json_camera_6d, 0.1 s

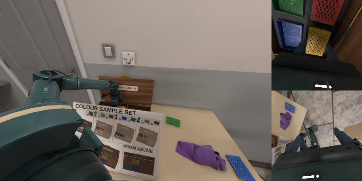R 502 174 -23, 0 84 55, 50 48 -72, 110. L -137 139 706, 5 82 57, 17 -57 80, 64. Base. Head 40 33. Camera 548, 0 -84 -55
{"right": {"position": [0.502, 0.174, -0.023], "rotation": [0.866, -0.270, 0.421, 0.501, 0.475, -0.723], "gripper": 0.110}, "left": {"position": [-0.137, 0.139, 0.706], "rotation": [-0.985, -0.052, 0.166, 0.166, -0.574, 0.802], "gripper": 0.064}, "base": [0.000, 0.000, 0.000], "head": [0.699, 0.577]}

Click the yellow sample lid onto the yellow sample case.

{"right": {"position": [0.501, 0.174, -0.023], "rotation": [0.866, -0.269, 0.422, 0.501, 0.473, -0.725], "gripper": 0.110}, "left": {"position": [-0.137, 0.141, 0.707], "rotation": [-0.986, -0.075, 0.151, 0.167, -0.553, 0.817], "gripper": 0.056}, "base": [0.000, 0.000, 0.000], "head": [0.696, 0.576]}
